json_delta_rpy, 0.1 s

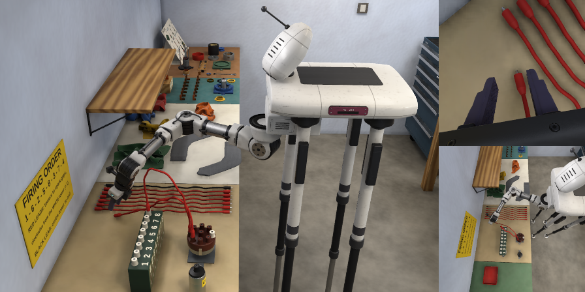R 852 132 71, 40 -16 -90, -39 -92 -1, 38. Base. Camera 344 1630 1202, 4 -87 -49, -100 -5 0

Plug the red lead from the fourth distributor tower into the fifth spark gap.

{"arm": {"position": {"x": -1.7, "y": -1.1, "z": -12.6}, "rotation": {"roll": -0.2, "pitch": -0.9, "yaw": 1.1}, "grip": 0.22}}
